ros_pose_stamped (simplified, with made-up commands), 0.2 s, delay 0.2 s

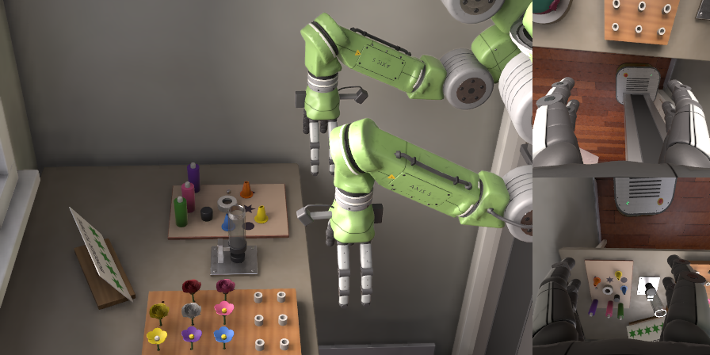R 343 -185 206, 0 0 -100, 1 100 0, 126, tips 18 -73 147, 18 73 147, -18 73 147, -18 -73 147. L 345 176 207, 0 0 -100, 0 -100 0, 126, tips 18 74 147, 18 -74 147, -18 -74 147, -18 74 147. Base. Camera 573 1171 1168, -7 -79 -60, -100 8 0
right_pose: {position: {x: 0.3435, y: -0.1852, z: 0.2057}, orientation: {x: -0.006, y: -1.000, z: 0.000, w: 0.001}}
right_gripper: {position: 0.1261}
right_thumb: {thumb_x: 0.0184, thumb_y: -0.0733, thumb_z: 0.1467}
right_index: {index_x: 0.0184, index_y: 0.0734, index_z: 0.1468}
right_middle: {middle_x: -0.0184, middle_y: 0.0734, middle_z: 0.1468}
right_ring: {ring_x: -0.0184, ring_y: -0.0734, ring_z: 0.1468}
left_pose: {position: {x: 0.3449, y: 0.1764, z: 0.2074}, orientation: {x: 1.000, y: 0.000, z: 0.000, w: 0.000}}
left_gripper: {position: 0.1261}
left_thumb: {thumb_x: 0.0184, thumb_y: 0.0740, thumb_z: 0.1466}
left_index: {index_x: 0.0184, index_y: -0.0741, index_z: 0.1465}
left_middle: {middle_x: -0.0184, middle_y: -0.0741, middle_z: 0.1465}
left_ring: {ring_x: -0.0184, ring_y: 0.0741, ring_z: 0.1465}
base: {forward: 0.0000, left: 0.0000, turn_left: 0.000}

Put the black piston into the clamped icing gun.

right_pose: {position: {x: 0.3823, y: -0.1884, z: 0.1814}, orientation: {x: -0.067, y: -0.998, z: 0.000, w: 0.003}}
right_gripper: {position: 0.0998}
right_thumb: {thumb_x: 0.0184, thumb_y: -0.0581, thumb_z: 0.1460}
right_index: {index_x: 0.0184, index_y: 0.0560, index_z: 0.1462}
right_middle: {middle_x: -0.0184, middle_y: 0.0560, middle_z: 0.1462}
right_ring: {ring_x: -0.0184, ring_y: -0.0560, ring_z: 0.1462}
left_pose: {position: {x: 0.3458, y: 0.1764, z: 0.2070}, orientation: {x: 1.000, y: 0.000, z: -0.001, w: 0.000}}
base: {forward: -0.0002, left: 0.0000, turn_left: 0.000}
